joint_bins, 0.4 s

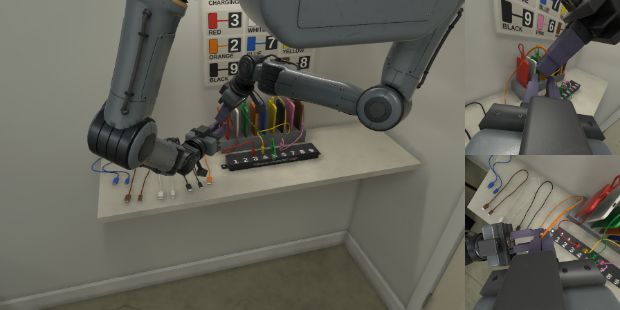R joints -6 -9 -36 95 11 -65 -23, 405 98 994, 35 35 -87, 70 -71 -1, 6. L joints -11 25 -31 76 -11 39 8, 399 105 960, 70 -71 0, -71 -70 0, 19. Torso joints 748. Base. Camera -553 337 1514, 80 -23 -56, -27 -96 1

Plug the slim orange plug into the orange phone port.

128 128 128 128 128 128 128 0 127 129 128 129 128 129 128 60 128 128 128 128
